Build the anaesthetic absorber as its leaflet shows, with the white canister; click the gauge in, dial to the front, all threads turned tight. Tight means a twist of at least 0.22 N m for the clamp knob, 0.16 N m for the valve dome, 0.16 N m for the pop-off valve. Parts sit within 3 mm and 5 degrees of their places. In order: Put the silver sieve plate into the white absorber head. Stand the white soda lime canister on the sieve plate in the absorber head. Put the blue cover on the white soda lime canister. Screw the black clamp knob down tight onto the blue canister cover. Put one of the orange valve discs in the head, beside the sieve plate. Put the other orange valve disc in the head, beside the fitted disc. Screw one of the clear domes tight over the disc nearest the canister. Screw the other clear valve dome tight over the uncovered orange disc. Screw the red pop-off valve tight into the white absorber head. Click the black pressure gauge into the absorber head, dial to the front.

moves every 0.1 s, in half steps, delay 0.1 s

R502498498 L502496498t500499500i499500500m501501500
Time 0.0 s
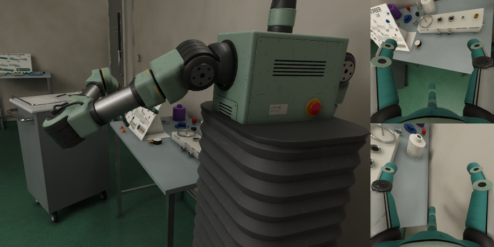C517 R590580552482546587597495523142t500418647i571541647m429541647e608603453 L457569508542560568588491453142t500582647i571459647m429459647e431555402

L499492494495494495500t500491500i492505500m508505500
L495486487485482486500t500488500i490506500m510506500
L489474475472466478500t500489500i490506500m510505500
L482464468460450467500t500492500i491505500m509505500
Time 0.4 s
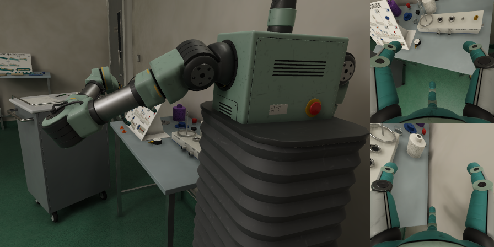C517 R590580552482546587597495523142t500418647i571541647m429541647e608603453 L456568507541563567590483461125t500571647i561465647m439465647e430554401

L478456460452436459500t500494500i490506500m510505500
L477452456448428456500t500495500i490506500m510506500
L475452454450422457500t500495500i490505500m509506500e484460499
L473452453450418457500t500493500i490506500m510506500e484460499
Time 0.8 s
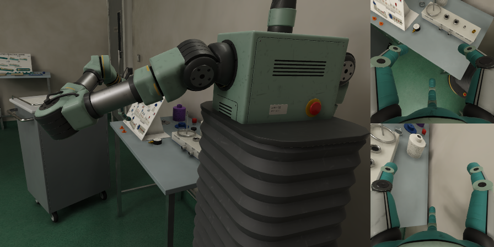C517 R590580552482546587597495523142t500418647i571541647m429541647e608603453 L452562501533571563591460497106t500564647i551471647m449470647e427549400

L473450453454414457500t500492500i490506500m510506500e485462501
L474450451456412458500t500492500i490506500m510506500e485460501
L474452451460412459500t500492500i490506500m510506500e487462501
L474452451462410459500t500491500i490506500m511506500e488464499
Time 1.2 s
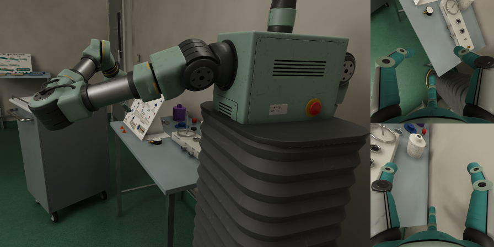C517 R590580552482546587597495523142t500418647i571541647m429541647e608603453 L447555494523579556569446548082t500555647i540477647m460477647e425542399

L474454451466410458500t500491500i489506500m511506500
L474454451468408458500t500489500i489506500m511506500
L472456451470408459500t500488500i489506500m511506500
L472458451472406457500t500488500i493504500m507504500
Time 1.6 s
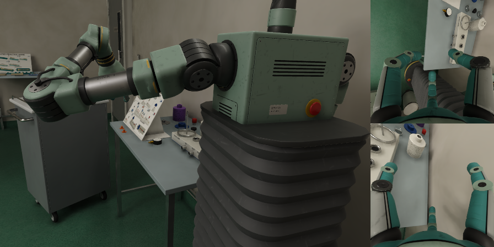C517 R590580552482546587597495523142t500418647i571541647m429541647e608603453 L442548485515586549516449584052t500541647i526485647m474485647e423535398

L470458451474406458500t500487500i495503500m505503500e495476493
L470460449477406456500t500487500i496502500m504502500
L470460449477408456500t500495498i493504497m507504497
L470462449479408455500t500484493i478513488m522513488
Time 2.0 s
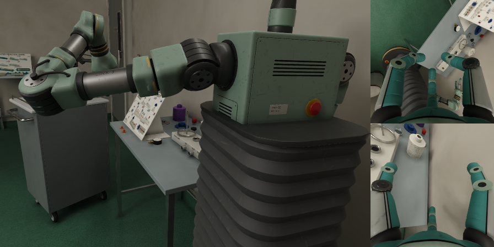C517 R590580552482546587597495523142t500418647i571541647m429541647e608603453 L436542477511589544460463584033t500527647i520488647m480488647e422531396

L470464449479406455500t500495499i495503498m505503498
L470464449479406457500t500486495i487508493m513508493e498480481
L470464449478408458500t500505504i512493506m488493506e498474479
L472464451480412461500t500505503e499470477
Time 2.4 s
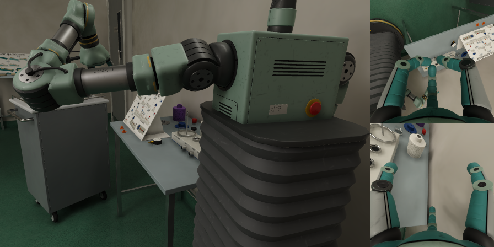C517 R590580552482546587597495523142t500418647i571541647m429541647e608603453 L431536469512591540417487554007t500516643i508496641m492496641e422528392

L477468456483422466500t500507504e499470475
L483474466485438474500e499472475
L489484475489458483500e500478482
hold
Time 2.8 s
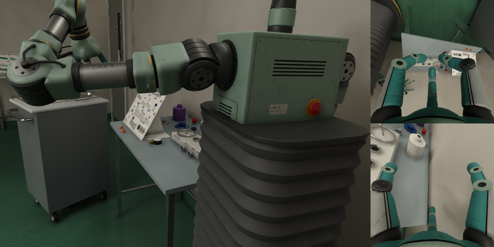C517 R590580552482546587597495523142t500418647i571541647m429541647e608603453 L427532463513592537402506520029t500523647i520489646m480489646e422523388

hold
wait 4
L505496497
L507494495
hold
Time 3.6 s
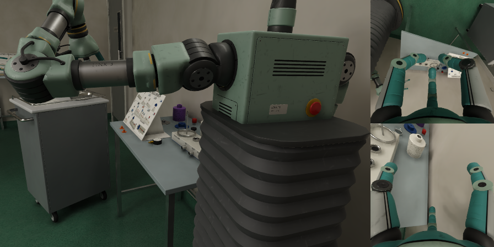C517 R590580552482546587597495523142t500418647i571541647m429541647e608603453 L427532463513592536402507516030t500523647i520489646m480489646e422522388

hold
hold
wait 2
B500502498
B499505494
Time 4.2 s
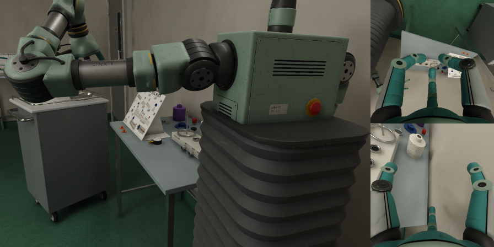C517 R590580552482546587597495523142t500418647i571541647m429541647e608603453 L427532462512592536402507516030t500523647i520489646m480489646e422522388

B498509491
B498512489
B498515486
B498517482
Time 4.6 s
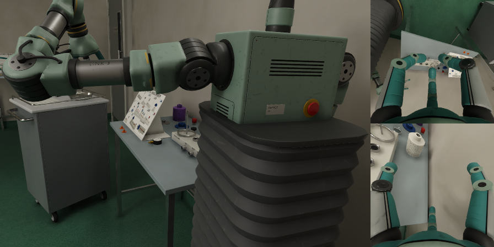C517 R591580550484546587598495521142t500418647i571541647m429541647e606603450 L426531464513592536402507518030t500523647i520489646m480489646e418522389

B497520479
B496523477
B496526474
B496528471
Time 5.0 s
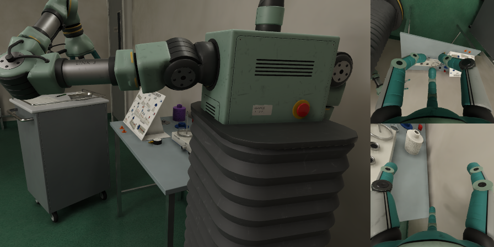C517 R591580544490546588599495514142t500418647i571541647m429541647e598603442 L421532469516592535403507525030t500523647i520489646m480489646e407522396

B496531468
B495534466
B495537463
B495539461
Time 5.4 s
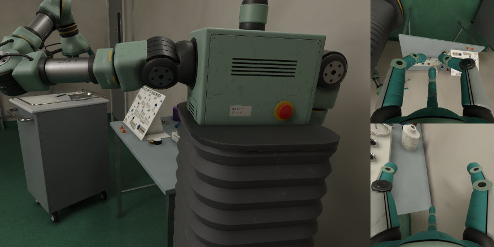C517 R591580534499546589600495504142t500418647i571541647m429541647e588603432 L414532477519592533406507534030t500523647i520489646m480489646e393522406

B495541458
B495544456
B494546454
B494548452
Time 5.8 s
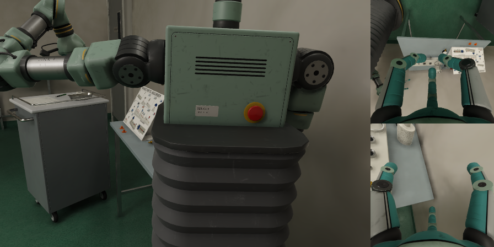C517 R590580524509546588600495493142t500418647i571541647m429541647e577603424 L408532487523592531411507545030t500523647i520489646m480489646e381522417

B494550449
B494552447
B493554445
B493556444
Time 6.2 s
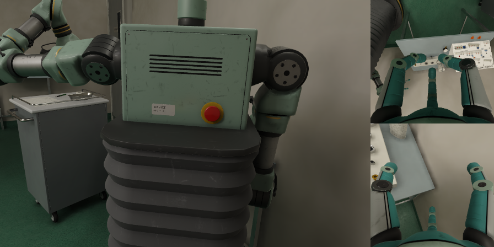C517 R587580510522546586597495478142t500418647i571541647m429541647e559603413 L402532500527592527419507558030t500523647i520489646m480489646e364522436

B494558442
B494559441
B493560439
B493561438
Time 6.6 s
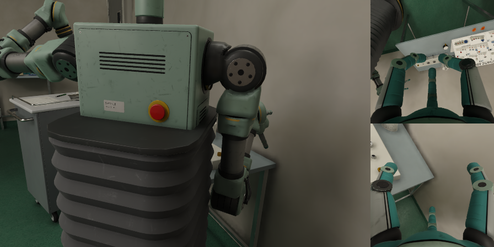C517 R581580494537546581592495461142t500418647i571541647m429541647e537603404 L396532517531592522430507571030t500523647i520489646m480489646e348522460

B493563437
B493564436
B493565435
B493565434
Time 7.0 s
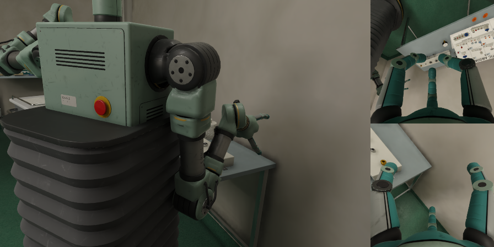C517 R570580477553546571582495443142t500418647i571541647m429541647e504603398 L394532539535592515446507584030t500523647i520489646m480489646e334522498

B493566433
B493566433
B493567433
B493567432
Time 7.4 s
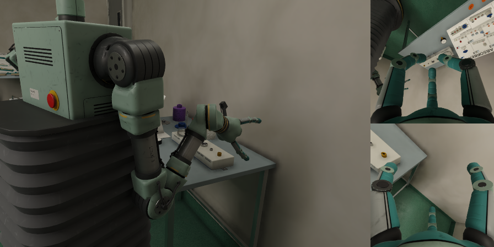C517 R556580464566546559569495427142t500418647i571541647m429541647e476603399 L397532560537592507464507593030t500523647i520489646m480489646e329522531

B493567432
B493567432
B493567433
B493567433
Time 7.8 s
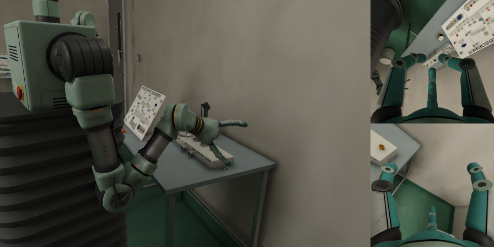C517 R540580453577546544552495415142t500418647i571541647m429541647e448603406 L404532580538592499484507598030t500523647i520489646m480489646e332522566

B493566433
B493565434
B493565435
B493564436
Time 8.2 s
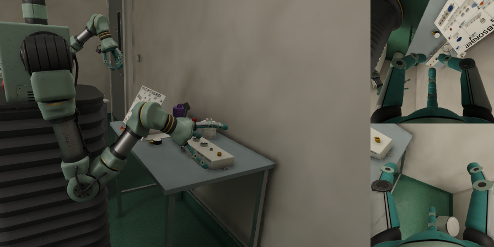C517 R525580447583546530537495407142t500418647i571541647m429541647e429603415 L412532595537592493502507600030t500523647i520489646m480489646e338522590

B493563436
B493562437
B493561439
B494559441
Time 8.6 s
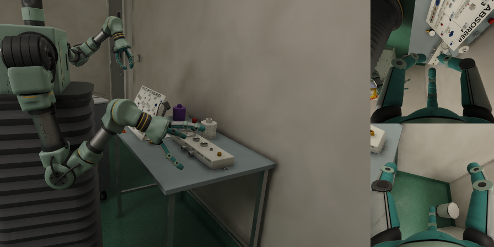C517 R507580444588546514518495402142t500418647i571541647m429541647e407603430 L425532610535592486521507598030t500523647i520489646m480489646e351522620

B494557442
B494556443
B493555445
B494553447
